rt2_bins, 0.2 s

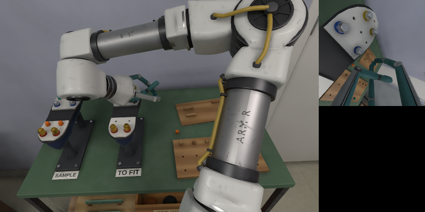R 599 -137 174, 59 -48 -65, 18 -71 69, 40, tips 0 53 154, 12 8 201, -11 4 200. Base. Camera 87 -177 590, 74 3 -67, -2 -100 -6

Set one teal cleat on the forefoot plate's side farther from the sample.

0 134 145 134 106 141 142 219 128 128 128 128 128 128 128 128 128 128 128 128
